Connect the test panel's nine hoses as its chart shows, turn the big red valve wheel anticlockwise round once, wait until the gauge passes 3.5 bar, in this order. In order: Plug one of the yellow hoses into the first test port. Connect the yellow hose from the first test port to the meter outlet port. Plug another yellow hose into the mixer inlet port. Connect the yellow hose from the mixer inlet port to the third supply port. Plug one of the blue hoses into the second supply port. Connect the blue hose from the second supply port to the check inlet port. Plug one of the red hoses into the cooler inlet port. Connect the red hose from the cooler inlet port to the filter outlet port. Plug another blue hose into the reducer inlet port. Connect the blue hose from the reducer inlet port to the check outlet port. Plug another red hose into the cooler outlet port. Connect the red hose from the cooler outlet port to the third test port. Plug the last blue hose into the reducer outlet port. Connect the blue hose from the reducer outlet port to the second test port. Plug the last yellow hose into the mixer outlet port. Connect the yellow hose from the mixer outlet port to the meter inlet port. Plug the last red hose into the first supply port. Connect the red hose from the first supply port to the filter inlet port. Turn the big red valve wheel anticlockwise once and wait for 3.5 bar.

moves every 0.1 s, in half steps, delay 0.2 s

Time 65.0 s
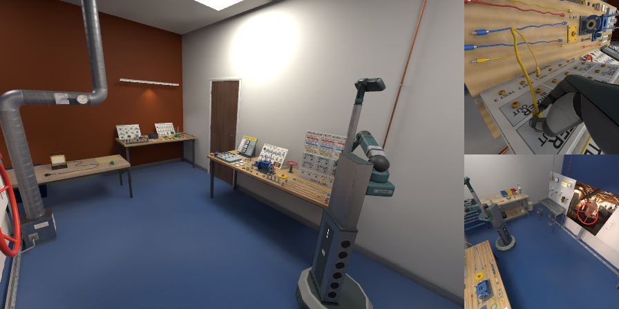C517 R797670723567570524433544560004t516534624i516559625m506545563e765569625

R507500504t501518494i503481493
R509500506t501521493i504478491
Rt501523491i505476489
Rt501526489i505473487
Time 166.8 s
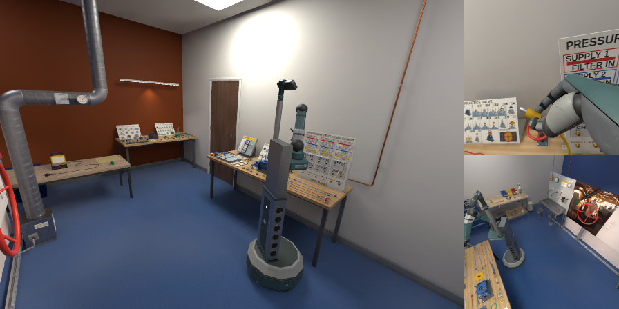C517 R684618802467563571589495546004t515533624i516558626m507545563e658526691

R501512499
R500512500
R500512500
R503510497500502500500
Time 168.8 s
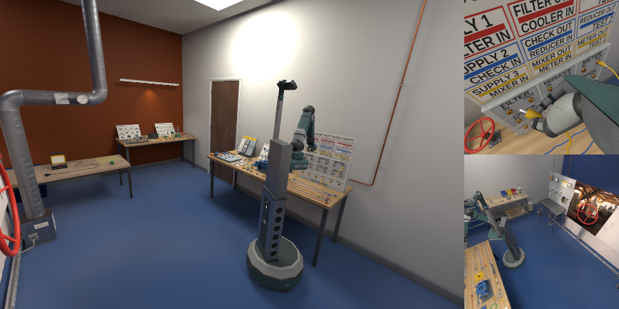C517 R726640768483566573595531494003t514534624i516558626m507545563e673529688

R561554445492524517500
R560554447493524516500
R560556447493524516500
R560556447492522514500
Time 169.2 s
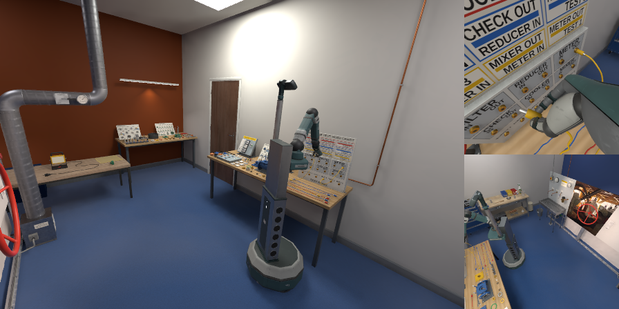C517 R739652758488569571587542475003t514534624i516558626m507545563e683534690

R559556448493520513500
R557556447493520513500
R557556447493520513500
R559558448493518513500
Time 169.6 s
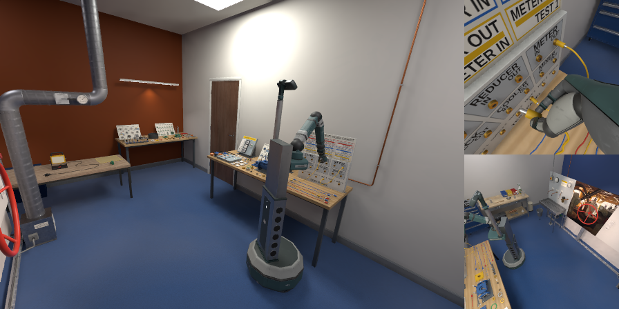C517 R751665747491571570576550458003t514534624i516558626m507545563e693541691

R559560451493516513500
R560560455495516511500
R557558466496514507500
R555554478497510506500
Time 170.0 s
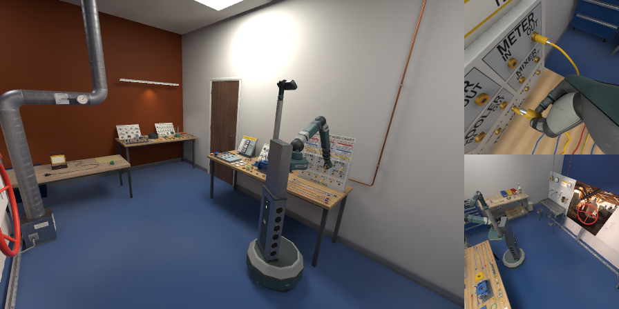C517 R764678737493574567564554446003t514534624i516558626m507545563e704551690

R546546489
R537536499500502500500
R526526502500502500500t504519493
R517516503t504516495i503483494
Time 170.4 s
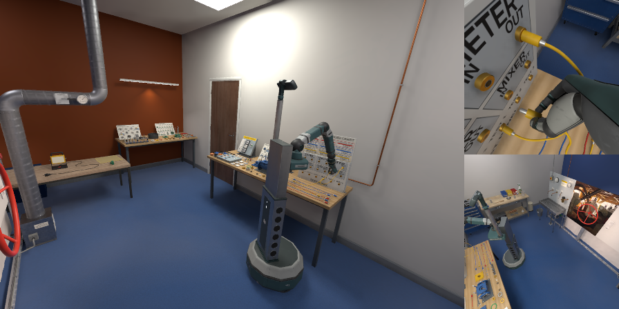C517 R775690733494576565557556440003t514534624i516558626m507545563e713564689

Rt503510497i502489496
Rt503508498i502491497
hold
R501500499t501509497i501491497
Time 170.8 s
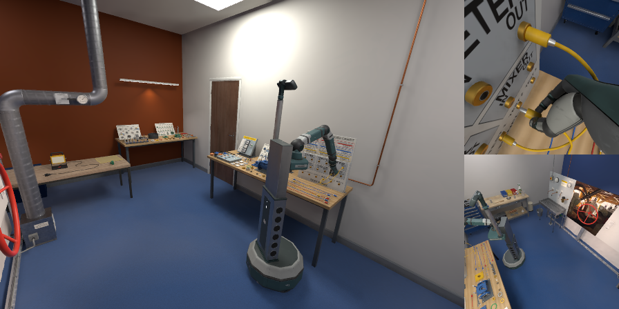C517 R779694733495576565556556439003t515534624i516558626m507545563e715569690

hold
R500500500
hold
hold
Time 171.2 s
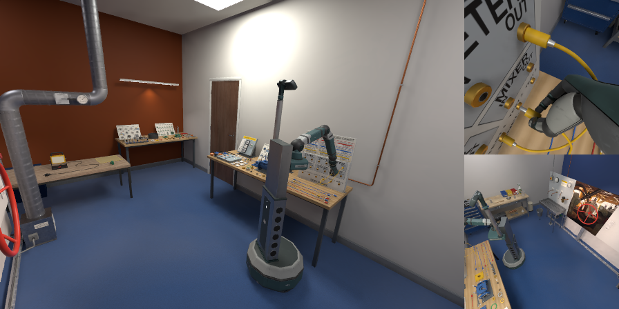C517 R779694733495576565557556439004t516533624i516558626m507545563e715569690

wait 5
R501500501
R504500504499498499500
R509500506499494499500
R510500507499494499500
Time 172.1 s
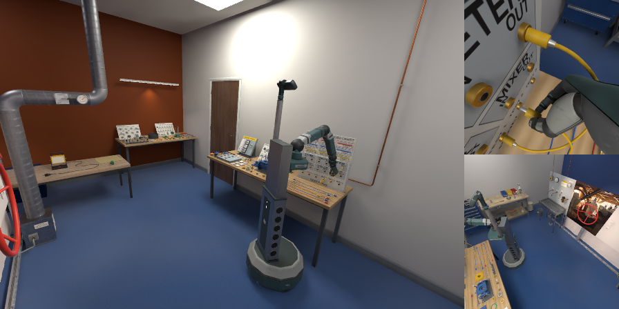C517 R780694733495576565557556440004t516533624i516558626m507545563e715569690

R509500506499496499500
R507500507
R507500507
R509498508
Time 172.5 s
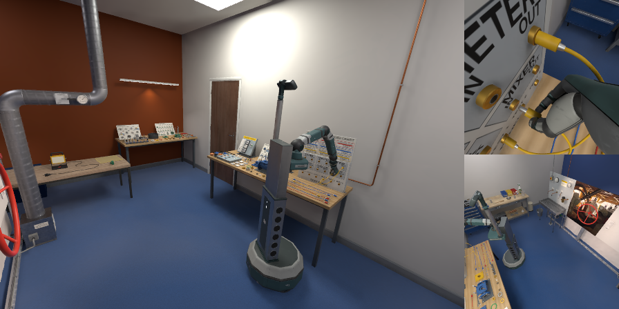C517 R782694735493576564560555441004t516533624i516558626m507545563e716570690

R509498508
R507500507500500500500
R507500504
Rt501510498i502489497
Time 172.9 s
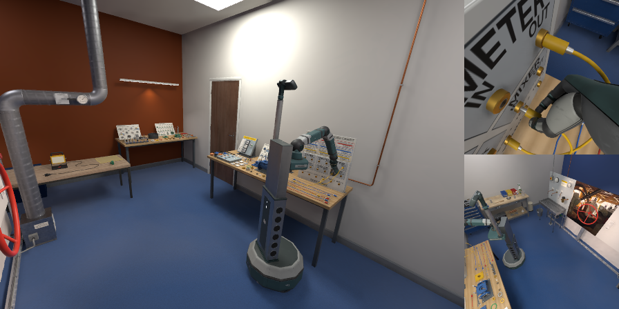C517 R783694737493576564560555441004t516533624i516558626m507545563e716572691

Rt501512497i502487496
Rt501514496i502485495
Rt502515495i503483494
Rt503520492i504478491
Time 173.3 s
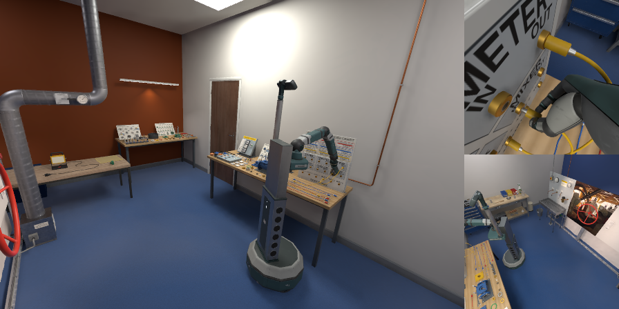C517 R784694737493576564560555441003t515534624i516559626m507545563e716573691

R501498504t504528487i506470485
R503498506t504529487
R504498507t504529487i506468484
R504498507
R506498508
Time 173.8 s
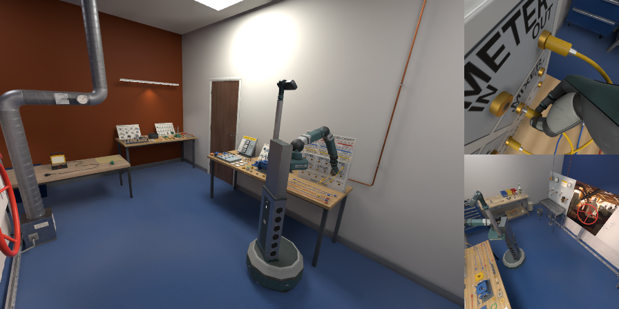C517 R784694737493576564559555441002t515535623i516559626m507545563e716573691

R507498510
R507496510
R506496508
hold
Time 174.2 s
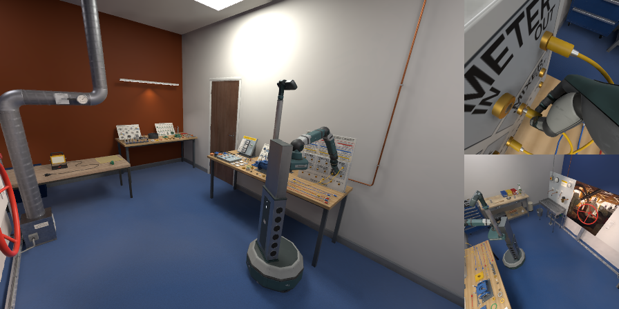C517 R785694738493576564559555441001t515535623i516559626m507545563e716573691

hold
hold
R500498506t502515495i503483494
R499498501t501500500i500499500
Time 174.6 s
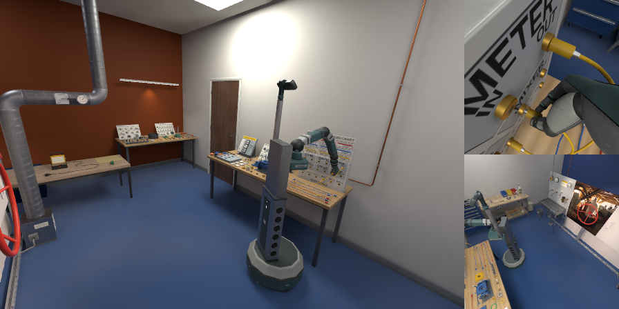C517 R785694738493576564559555441001t514535623i516559626m507545563e716573691

R497498500501502499500t500498500i500502500
R494500497t500496500i500504500
R490502493501504501500t500495500i500505499m500500502
R487504487501506501500i499504499m500497504
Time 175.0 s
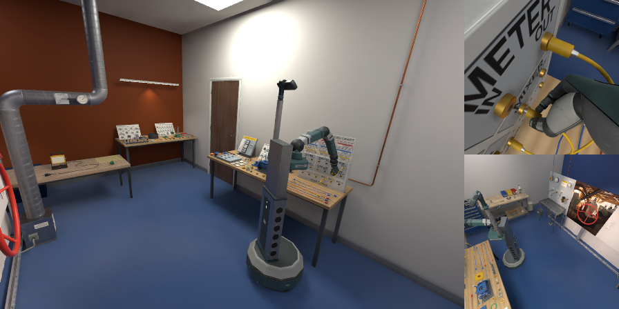C517 R784693738494576565559555441005t515533624i516562626m507545563e716572691

R486504486503506500500t500498500i499502499m500500505
R486504489503506500500m500498506
R491502494i500499500m499500507
Rt500500501
